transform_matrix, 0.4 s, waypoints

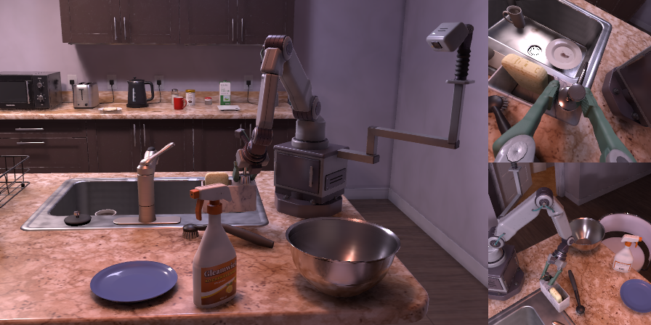R 277 -53 162, -38 -61 -70, -86 52 1, 35. Camera 1377 889 574, -74 -63 -25, -65 76 1
matrix: -0.355 -0.856 -0.376 0.277 -0.599 0.517 -0.611 -0.053 0.717 0.009 -0.697 0.162; gripper: 0.035

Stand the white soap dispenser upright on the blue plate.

matrix: -0.096 -0.989 -0.112 0.383 -0.682 0.148 -0.716 -0.047 0.725 0.008 -0.689 0.185; gripper: 0.025
